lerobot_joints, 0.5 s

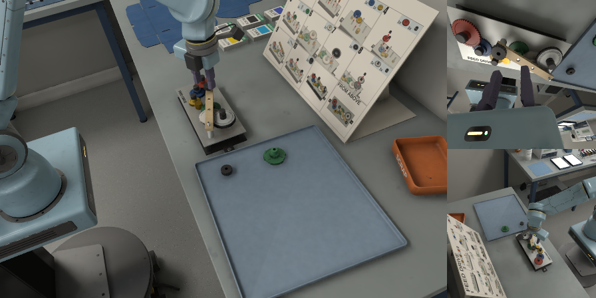R joints -22 29 -36 102 2 66 112, 549 -32 115, 1 -1 -100, 47 -88 1, 34. Torso joints 404. Base. Camera 396 -674 589, 16 67 -73, 92 -36 -12
{"j1.pos": -22.5, "j2.pos": 28.8, "j3.pos": -36.4, "j4.pos": 101.5, "j5.pos": 2.1, "j6.pos": 65.5, "j7.pos": 112.4, "grip.pos": 47, "t1.pos": 404.4, "forward.pos": 0.0, "left.pos": 0.0, "turn_left.pos": 0.0}

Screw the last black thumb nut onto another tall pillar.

{"j1.pos": -4.1, "j2.pos": 25.4, "j3.pos": -22.1, "j4.pos": 102.8, "j5.pos": -5.5, "j6.pos": 62.4, "j7.pos": 56.7, "grip.pos": 47, "t1.pos": 404.4, "forward.pos": -0.1, "left.pos": 0.0, "turn_left.pos": 0.0}
